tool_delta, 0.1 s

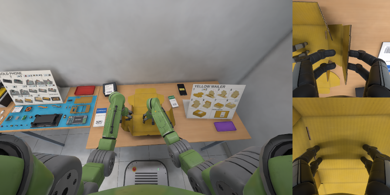R 46 843 365, 0 100 1, -100 0 -5, 109, tips 19 -62 147, 18 63 147, -18 62 146, -18 -62 147. L -165 763 346, 0 100 0, -100 0 -4, 25, tips 18 21 130, 18 -21 130, -18 -20 131, -18 21 131. Base. Head 0 55. Camera 860, 0 82 57, 100 0 0

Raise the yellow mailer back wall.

R505497514500501500485t500505499i500494500m500494500r500505500 L497498488500500500501t500500500i500500500m500500500r500499500 B500500500
